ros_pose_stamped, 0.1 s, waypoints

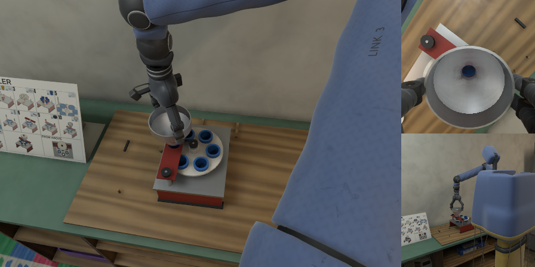R 669 -80 279, 0 0 -100, 89 45 -1, 115, tips 0 -69 177, 15 69 179, -15 69 179. Camera 141 -215 907, 61 6 -79, 4 -100 -4
pose: {position: {x: 0.6692, y: -0.0796, z: 0.2789}, orientation: {x: -0.523, y: -0.852, z: 0.002, w: 0.001}}
gripper: {position: 0.1149}
thumb: {thumb_x: 0.0000, thumb_y: -0.0685, thumb_z: 0.1775}
index: {index_x: 0.0152, index_y: 0.0687, index_z: 0.1788}
middle: {middle_x: -0.0152, middle_y: 0.0691, middle_z: 0.1792}

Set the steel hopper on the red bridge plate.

pose: {position: {x: 0.6685, y: -0.0799, z: 0.2753}, orientation: {x: -0.530, y: -0.848, z: 0.004, w: 0.000}}
gripper: {position: 0.1000}
thumb: {thumb_x: 0.0000, thumb_y: -0.0494, thumb_z: 0.1784}
index: {index_x: 0.0152, index_y: 0.0537, index_z: 0.1798}
middle: {middle_x: -0.0152, middle_y: 0.0551, middle_z: 0.1802}
